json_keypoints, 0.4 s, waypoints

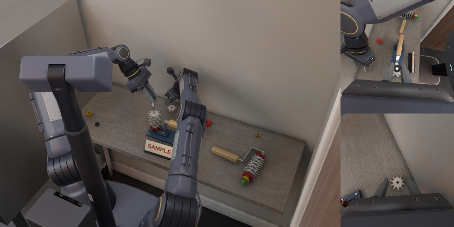R 681 142 57, 16 48 -86, 95 -31 1, 50. L 511 134 211, 4 -57 -82, -100 -8 1, 19. Base. Camera -430 -478 1192, 63 36 -69, 46 -89 -4
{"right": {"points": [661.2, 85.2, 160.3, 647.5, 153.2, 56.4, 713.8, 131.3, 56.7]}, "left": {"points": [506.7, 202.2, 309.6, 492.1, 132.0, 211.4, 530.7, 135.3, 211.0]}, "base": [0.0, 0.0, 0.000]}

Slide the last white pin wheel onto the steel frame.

{"right": {"points": [660.4, 84.2, 130.7, 646.6, 152.1, 26.7, 712.9, 130.2, 27.1]}, "left": {"points": [505.9, 203.8, 291.7, 500.4, 134.4, 193.4, 520.8, 136.2, 193.2]}, "base": [0.0, -0.1, 0.000]}
